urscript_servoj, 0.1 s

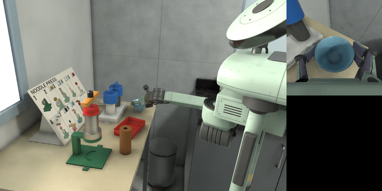R joints 87 80 -88 117 -150 66 66, 796 -304 61, 76 -40 -51, -46 -89 0, 102. Torso joints 617. Base. Camera 45 782 644, 52 -77 -37, -82 -57 4
servoj([1.5172, 1.3961, -1.5376, 2.0427, -2.6198, 1.1505, 1.1510])
rq_move(39)
set_torso([0.617])
set_base([0.000, 0.000, 0.0000])

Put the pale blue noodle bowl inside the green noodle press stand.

servoj([1.5195, 1.4350, -1.4845, 2.1440, -2.5664, 1.2397, 1.1737])
rq_move(49)
